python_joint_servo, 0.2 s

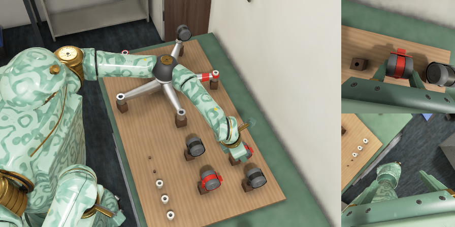R joints 122 60 -71 131 -111 141 -156, 332 -244 305, 0 0 -100, 0 -100 0, 110. L joints 97 20 -97 63 92 -89 105, 694 188 69, 36 21 -91, 50 -87 -1, 49. Torso joints 253. Base. Camera 577 -526 1189, -11 59 -80, 98 20 1
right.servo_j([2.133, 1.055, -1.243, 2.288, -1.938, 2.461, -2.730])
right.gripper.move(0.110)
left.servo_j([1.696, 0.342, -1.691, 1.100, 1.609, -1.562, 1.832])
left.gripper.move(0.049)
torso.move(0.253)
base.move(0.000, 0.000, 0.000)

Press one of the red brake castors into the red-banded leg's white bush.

right.servo_j([2.131, 1.055, -1.242, 2.289, -1.938, 2.460, -2.728])
left.servo_j([1.746, 0.357, -1.708, 1.127, 1.662, -1.587, 1.840])
left.gripper.move(0.039)
